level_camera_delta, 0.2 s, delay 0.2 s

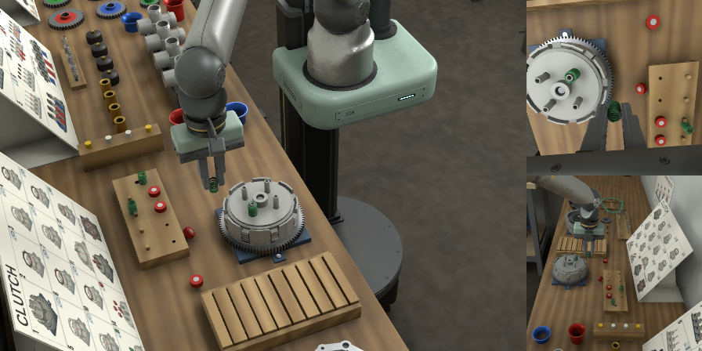R -129 881 939, 0 100 0, -94 -1 -35, 15. Base. Camera 1024, -3 68 73, 100 5 0

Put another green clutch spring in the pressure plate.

R598505502500500500485 B500500500
